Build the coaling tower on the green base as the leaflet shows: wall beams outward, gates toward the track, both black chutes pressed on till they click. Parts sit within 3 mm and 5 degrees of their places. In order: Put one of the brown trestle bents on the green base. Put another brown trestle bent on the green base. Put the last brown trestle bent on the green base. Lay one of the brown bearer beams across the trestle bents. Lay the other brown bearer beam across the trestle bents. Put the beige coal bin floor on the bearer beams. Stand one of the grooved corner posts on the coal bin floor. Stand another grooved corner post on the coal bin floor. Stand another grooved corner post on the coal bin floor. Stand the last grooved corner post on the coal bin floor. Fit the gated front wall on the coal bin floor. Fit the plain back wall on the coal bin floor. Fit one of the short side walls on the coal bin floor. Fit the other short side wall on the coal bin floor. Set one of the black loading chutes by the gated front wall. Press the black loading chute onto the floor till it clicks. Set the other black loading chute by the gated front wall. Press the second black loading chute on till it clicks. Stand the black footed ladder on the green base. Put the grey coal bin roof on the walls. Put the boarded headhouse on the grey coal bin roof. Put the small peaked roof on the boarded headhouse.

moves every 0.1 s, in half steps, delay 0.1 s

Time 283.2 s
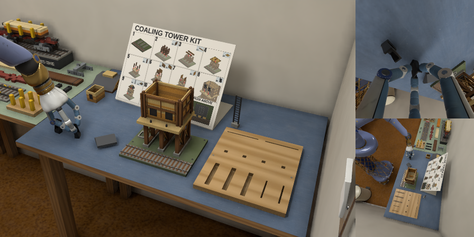C534 R421675497541591498591459497021t500485647i518510647m482510647e371566439

Rt500505500
Rt500505500i499500500m501500500
Rt500505500
Rt500505500
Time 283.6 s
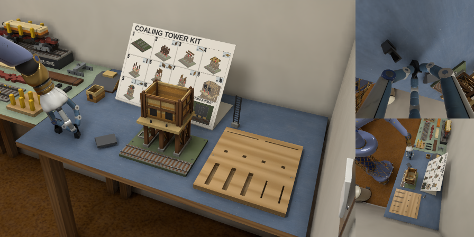C534 R421675497541591498591459497018t500491647i518510647m482510647e371567439

Rt500502498i495497498m505498498
Rt500504496i490494495m510495495
R500498500t500506496i487493494m513493494
R500490500i488495495m511494495
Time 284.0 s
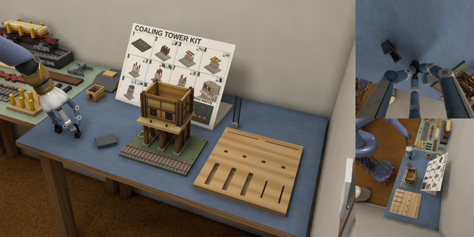C534 R421675497541591498591459497014t500494646i517509646m483510646e371566439

R500482500t500506497i489496495
R500482500
R500486500
Rt500505497
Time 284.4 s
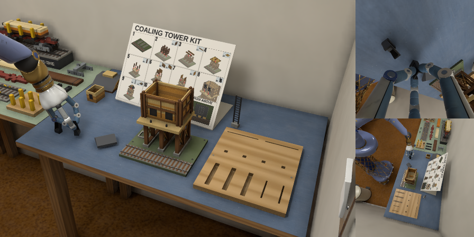C534 R421672497541591498591459497013t500495645i516508646m483509646e371564438

hold
hold
R510486493501494502500
R523470483499488503500
